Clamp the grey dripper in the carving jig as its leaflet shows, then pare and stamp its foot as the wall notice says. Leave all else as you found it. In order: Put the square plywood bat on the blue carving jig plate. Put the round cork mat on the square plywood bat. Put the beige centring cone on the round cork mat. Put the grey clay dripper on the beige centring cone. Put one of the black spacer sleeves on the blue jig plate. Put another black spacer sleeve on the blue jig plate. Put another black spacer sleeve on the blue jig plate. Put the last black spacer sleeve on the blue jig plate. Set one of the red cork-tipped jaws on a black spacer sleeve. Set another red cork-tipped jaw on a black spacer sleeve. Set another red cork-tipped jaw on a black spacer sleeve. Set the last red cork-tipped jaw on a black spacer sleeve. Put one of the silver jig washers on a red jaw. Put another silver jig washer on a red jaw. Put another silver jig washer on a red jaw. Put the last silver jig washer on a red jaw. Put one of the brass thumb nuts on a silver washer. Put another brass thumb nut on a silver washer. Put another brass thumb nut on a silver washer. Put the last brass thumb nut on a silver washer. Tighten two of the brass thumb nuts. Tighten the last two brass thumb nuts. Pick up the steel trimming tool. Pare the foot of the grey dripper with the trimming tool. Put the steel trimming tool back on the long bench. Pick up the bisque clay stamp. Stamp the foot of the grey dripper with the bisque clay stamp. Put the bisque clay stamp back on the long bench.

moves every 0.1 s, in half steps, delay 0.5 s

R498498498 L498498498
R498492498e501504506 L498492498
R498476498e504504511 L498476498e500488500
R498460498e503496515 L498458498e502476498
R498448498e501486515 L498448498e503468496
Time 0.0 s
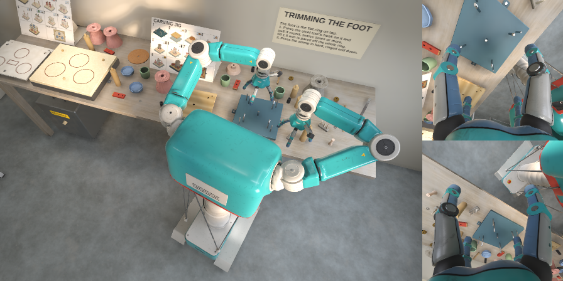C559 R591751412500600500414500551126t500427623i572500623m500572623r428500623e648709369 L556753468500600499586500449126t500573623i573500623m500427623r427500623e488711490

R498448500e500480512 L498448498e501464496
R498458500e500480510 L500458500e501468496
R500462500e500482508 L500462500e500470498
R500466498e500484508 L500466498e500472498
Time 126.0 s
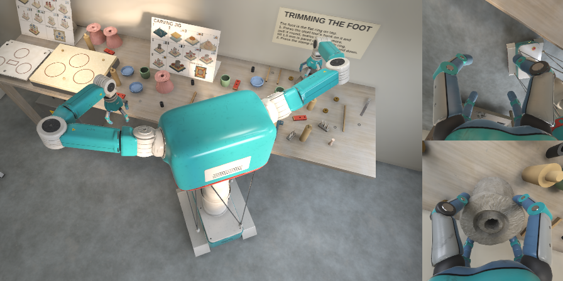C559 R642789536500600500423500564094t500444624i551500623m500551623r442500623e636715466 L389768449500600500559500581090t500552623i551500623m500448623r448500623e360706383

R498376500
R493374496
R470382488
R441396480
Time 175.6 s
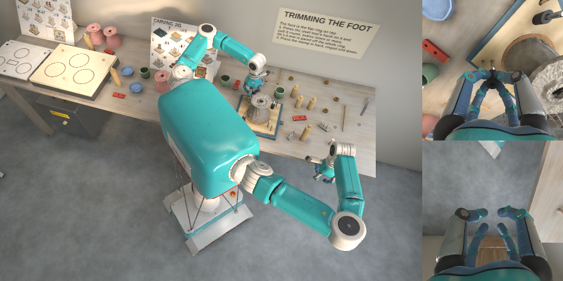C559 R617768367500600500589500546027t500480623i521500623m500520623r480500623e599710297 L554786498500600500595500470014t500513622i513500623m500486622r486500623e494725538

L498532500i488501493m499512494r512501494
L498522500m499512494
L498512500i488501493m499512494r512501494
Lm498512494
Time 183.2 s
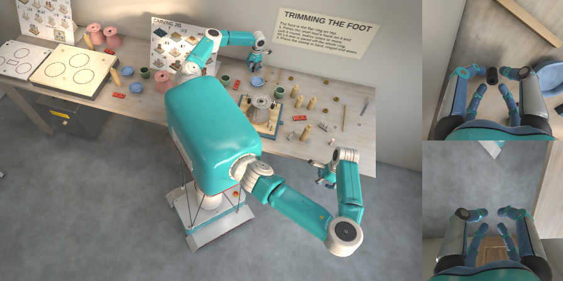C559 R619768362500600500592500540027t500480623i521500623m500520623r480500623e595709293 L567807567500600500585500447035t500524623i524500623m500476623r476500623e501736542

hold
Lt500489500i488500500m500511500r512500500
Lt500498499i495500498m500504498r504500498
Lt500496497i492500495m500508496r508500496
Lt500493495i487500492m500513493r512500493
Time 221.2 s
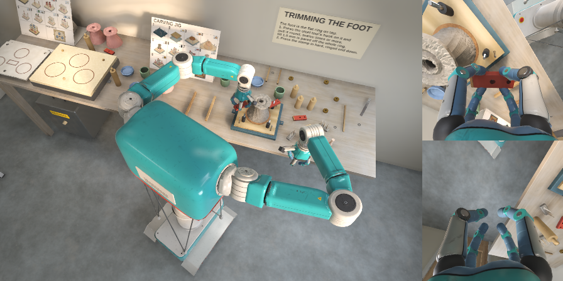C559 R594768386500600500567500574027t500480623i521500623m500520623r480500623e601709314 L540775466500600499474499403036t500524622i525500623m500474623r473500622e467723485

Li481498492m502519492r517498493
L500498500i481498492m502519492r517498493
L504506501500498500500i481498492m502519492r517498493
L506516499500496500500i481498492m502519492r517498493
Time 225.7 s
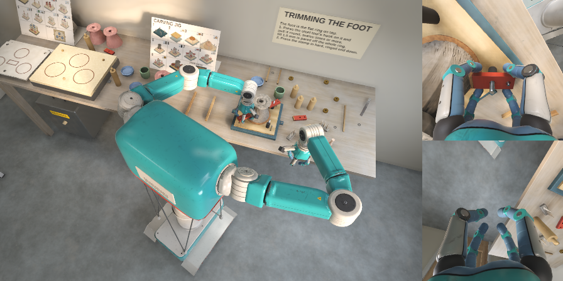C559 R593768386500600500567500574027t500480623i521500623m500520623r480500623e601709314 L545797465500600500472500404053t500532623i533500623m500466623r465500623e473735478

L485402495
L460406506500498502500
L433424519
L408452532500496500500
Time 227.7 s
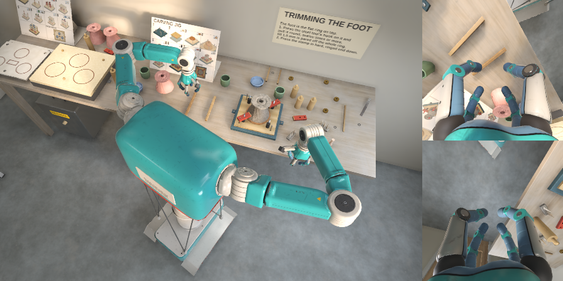C559 R593768386500600500567500574027t500480623i521500623m500520623r480500623e600709314 L469769491500600500480500402053t500533623i533500623m500467623r467500623e397718500

L491498504
hold
hold
hold
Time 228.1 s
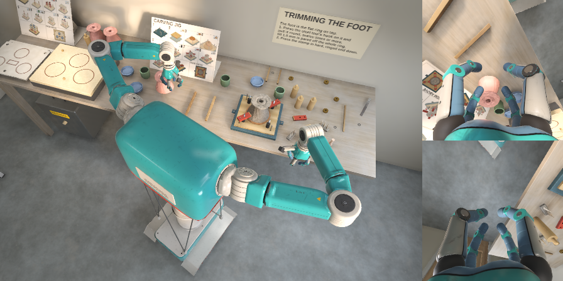C559 R593768386500600500567500574027t500480623i521500623m500520623r480500623e600709314 L448769498501600500481500402053t500533623i533500623m500467623r467500623e376711490

hold
B499500502
B497500509
B495500519
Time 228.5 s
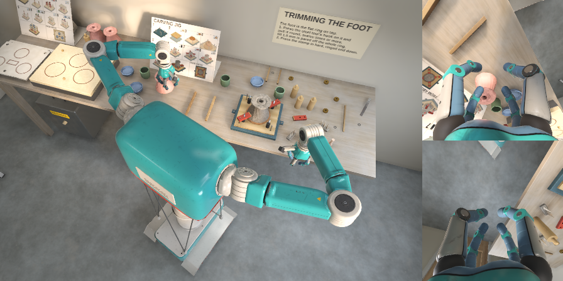C559 R593768386500600500567500574027t500480623i521500623m500520623r480500623e600709314 L445769499500600500482500402053t500533623i533500623m500467623r467500623e373710488

L496496497 B492500530
B488501540
R498498500 L496498497 B485502549
B484503558
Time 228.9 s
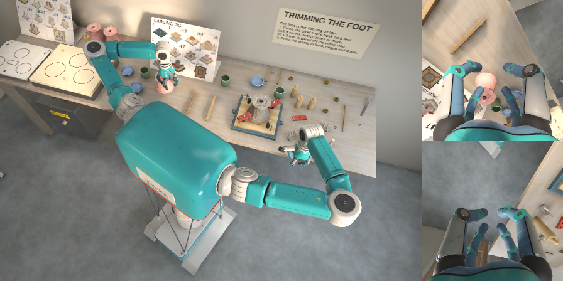C559 R593768386500600500567500574027t500480623i521500623m500520623r480500623e600709314 L445769499500600500482500402053t500533623i533500623m500467623r467500623e373710488

R500498502 B482503569
L500498500 B479504580
B477505589
R500498500 L498496498 B476506598
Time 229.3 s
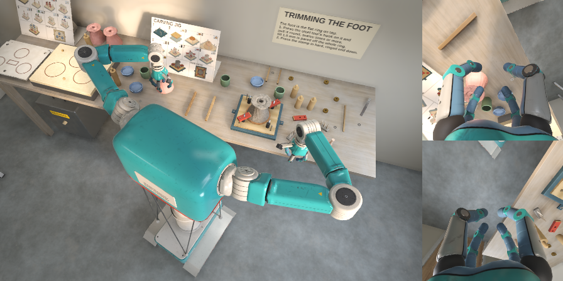C559 R590768393500600500560500580027t500480623i521500623m500520623r480500623e604710323 L432768493500600500490500400053t500533623i533500623m500467623r467500623e360710473

R499498504 L498498500500498500500 B475507607
R498498502500498500500 L498498500 B475508612
B475510612
L500498500 B475512611
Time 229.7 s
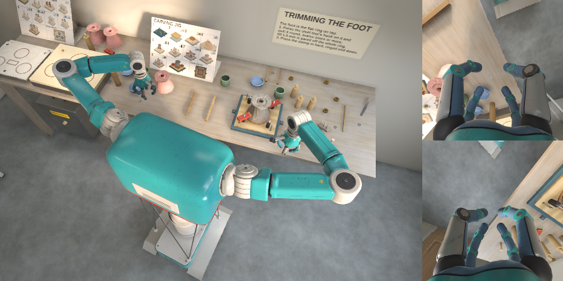C559 R584768403500600500549500587027t500480623i521500623m500520623r480500623e606710334 L414769481500600500503500400053t500533623i533500623m500467623r467500623e347710455

B475513609
B477515605
B479517600
B481519596
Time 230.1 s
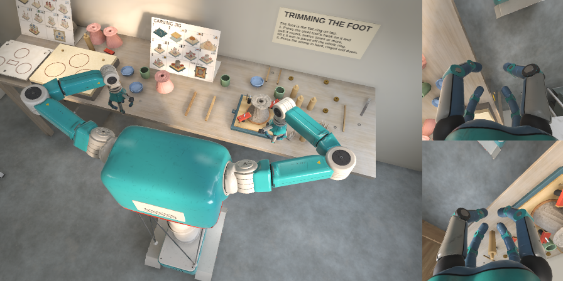C559 R568768421500600500526500597027t500480623i521500623m500520623r480500623e607710363 L385768455500600500528500404053t500533623i533500623m500467623r467500623e325710408

B484520590
B488521581
B491522573
B493523564
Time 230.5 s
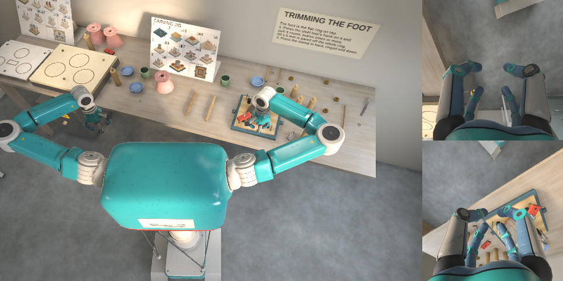C559 R552768433500600500504500600027t500480623i521500623m500520623r480500623e602710385 L365768426500600500549500413053t500533623i533500623m500467623r467500623e317710367

R502498498 L502498502 B496524550
R502498498500502500500 B499525535
L499498504500502500500 B502526520
R502498500 B508527512
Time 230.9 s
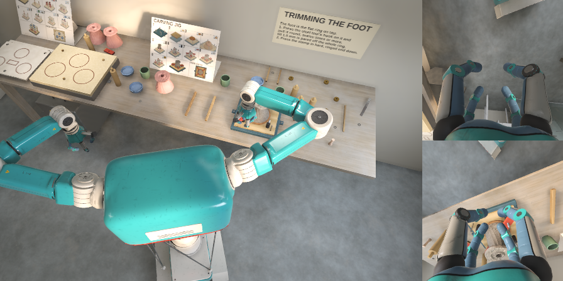C559 R539768439500600500489500599027t500480623i521500623m500520623r480500623e597710397 L355768404500600500561500421053t500533623i533500623m500467623r467500623e316710344

B516528511
B525528508
B533527513
B541527523
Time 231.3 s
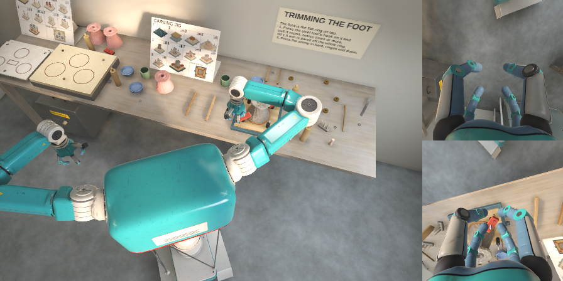C559 R526768446500600500477500597027t500480623i521500623m500520623r480500623e589710413 L349769389500600500571500429053t500533623i533500623m500467623r467500623e318710322

B548528532
B554528540
R498498502 B560529546
L500498500 B565529551
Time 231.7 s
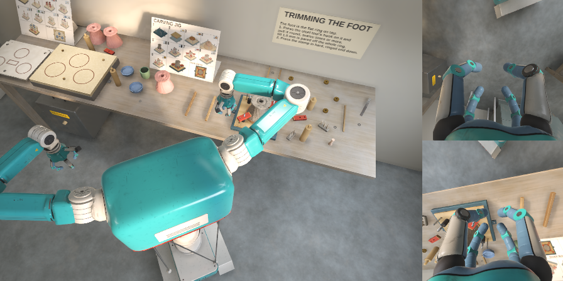C559 R514768459500600500468500595027t500480623i521500623m500520623r480500623e578710433 L342768385500600500576500435053t500533623i533500623m500467623r467500623e316710318

B569530557
B572531560
B574532561
B574533561
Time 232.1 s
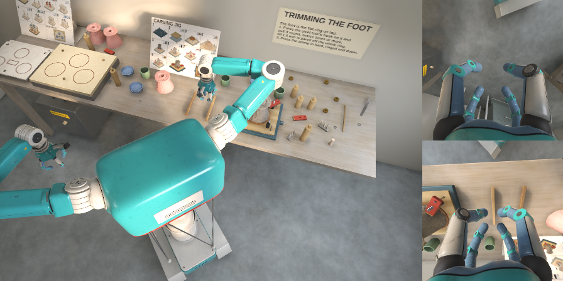C559 R486768485500600500454500589027t500480623i521500623m500520623r480500623e551710472 L327768386500600500585500448053t500533623i533500623m500467623r467500623e312710315

B573534561
B572536558
B569537555
B565538551
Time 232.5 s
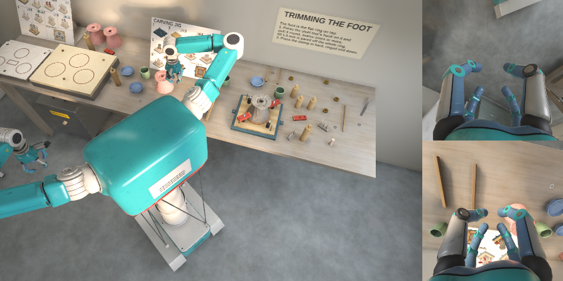C559 R446768511500600500438500578027t500480623i521500623m500520623r480500623e519710506 L310768383500600500594500465053t500533623i533500623m500467623r467500623e309710311

R500498498 B560539545
B555540537
B548541531
B540542524
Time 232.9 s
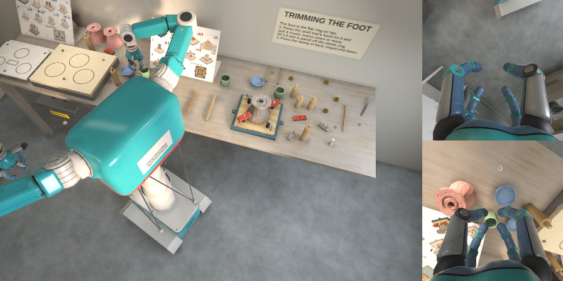C559 R393768532500600500421500562027t500480623i521500623m500520623r480500623e464710544 L290768376500600500599500488053t500533623i533500623m500467623r467500623e306710306

R504496499 B532543515
B524544506
B515545497
L504496499 B506546487
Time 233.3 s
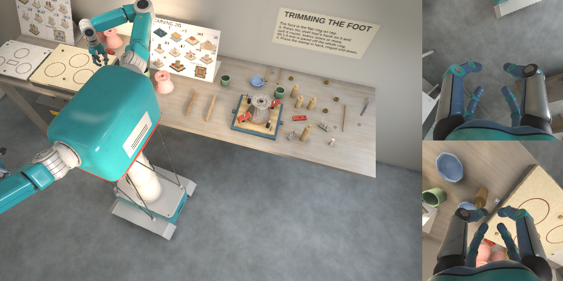C559 R344768541500600500411500545027t500480623i521500623m500520623r480500623e412710567 L274768367500600500600500508053t500533623i533500623m500467623r467500623e304710301

L504496501
R508496502t500500501
L500498500
R496498497 L499500496
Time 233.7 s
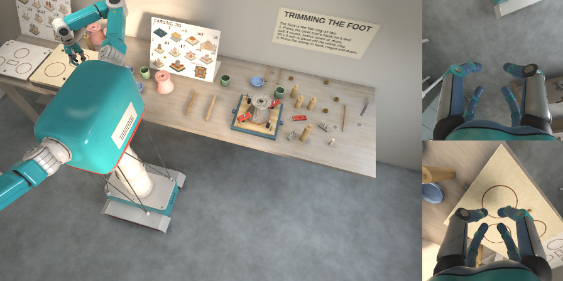C559 R315768541501600500406500534027t500480623i521500623m500520623r480500623e380710575 L266769361500600500598500520053t500533623i533500623m500467623r467500623e303710299

hold
hold
hold
hold
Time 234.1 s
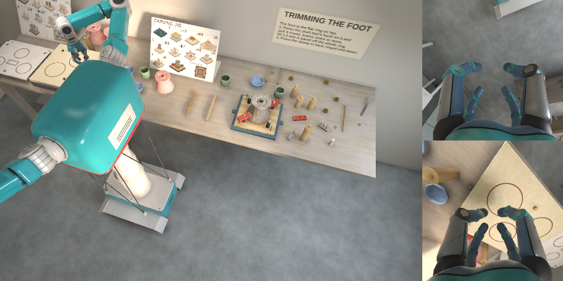C559 R321768544500600500408500539027t500480623i521500623m500520623r480500623e386709574 L262768367500600500599500514053t500533623i533500623m500467623r467500623e295710303

hold
B500500500
Rt500495501i506500502m500505502r493500502
R500496498t500481505i528500505m500519505r472500505 L503496496
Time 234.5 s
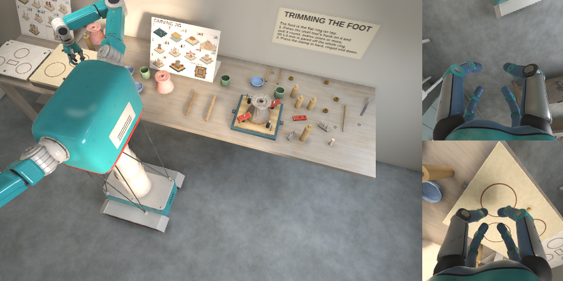C559 R316768542500600500407500536027t500480624i521500623m500520623r480500623e381710575 L264769363500600500598500518053t500533623i533500623m500467623r467500623e300710300

R498498500t500463504i551500500m500537504r449500500 L502498498
R498498500t500455499i564500487m500544499r436500487
Ri552500482m500537496r448500482 L502498498
Rt500479495m500523495
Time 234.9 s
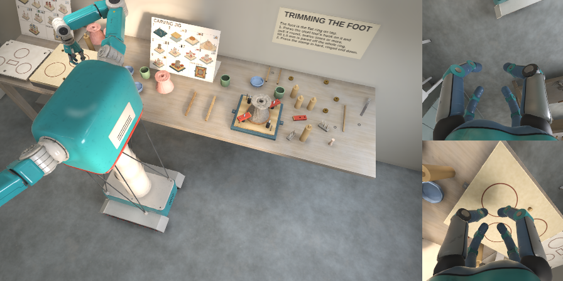C559 R317768543500600500407500536027t500480624i521500623m500520623r480500623e382710575 L263769364500600500598500517053t500533623i533500623m500467623r467500623e299710301

Rt500491497i514500490
Ri506500495r493500495
Rt500501499m500500499
R507498507500504500500t500511500m500490500
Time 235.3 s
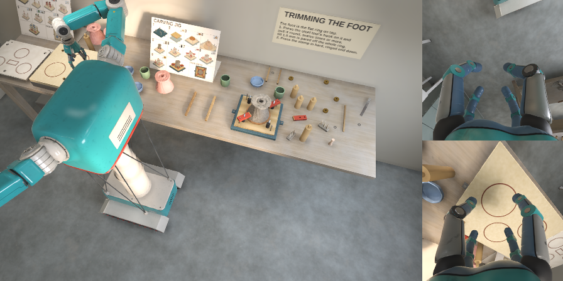C559 R316768542500600500407500536090t500447628i563500626m500550628r437500626e381710575 L264769363500600500598500517053t500533623i533500623m500467623r467500623e300710300

R513500519500508498500t500512500i502500498m500488500 L500498502
R517500526500514498500t500511500m500489500
R520500531500516498500t500508499m500490499
R523500535500518498500t500507499m500490499
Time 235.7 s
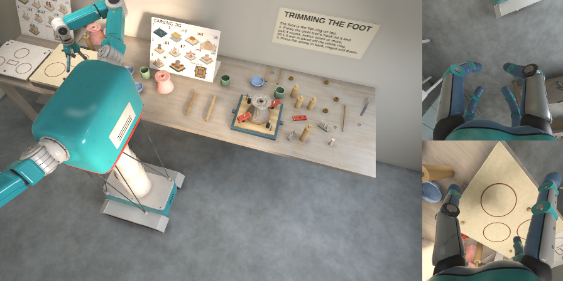C559 R316768542500600500407500536126t500427623i593500611m500572624r406500610e381710575 L264769363500600500598500518053t500533623i533500623m500467623r467500623e300710300

R526502544500522498500t500505500m500490500
R529502551501526496500t500505500m500488500
R530502553501528496500t500506500m500488498
R530502553501528496500t500508500m500488495
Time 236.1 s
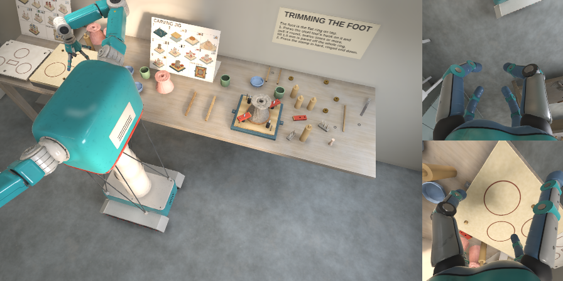C559 R318768546501600500410501543107t500439623i595500610m500560624r405500610e385708574 L264769363500600500598500518053t500533623i533500623m500467623r467500623e300710300

R532502555501528496500t500508500m500488491
R531502557501528496500t500508500m500487490
R533502558503528496500t500507497m500488492
R531502557503528496500t500509495m500489496
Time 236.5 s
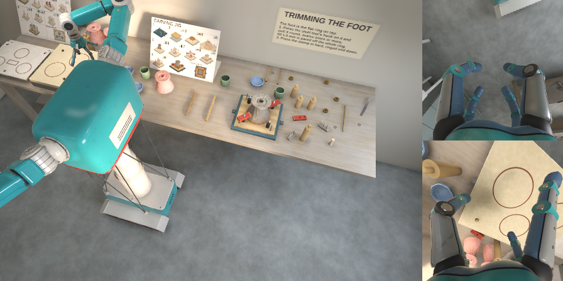C559 R324769556504600500418503558088t500446623i594500610m500548623r405500610e393704573 L264769363500600500598500518053t500533623i533500623m500467623r467500623e300710300

R532502555503530495500t500510491m500490498
R532504555503530495500t500512490m500494499
R533504558503528496500t500511493m500495500
R533502558503528496500t500508496
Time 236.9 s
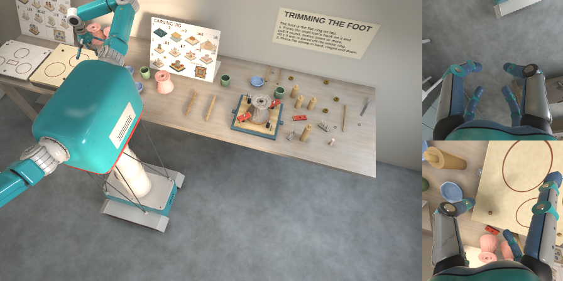C559 R331770568506600499432505573063t500456623i594500610m500532614r405500610e399700571 L264769363500600500598500518053t500533623i533500623m500467623r467500623e300710300

R533502558503528496500t500506499
R531502557503530496500t500505500
R529504557505528495500t500505500
R532506555505528495500i503500497r498500498
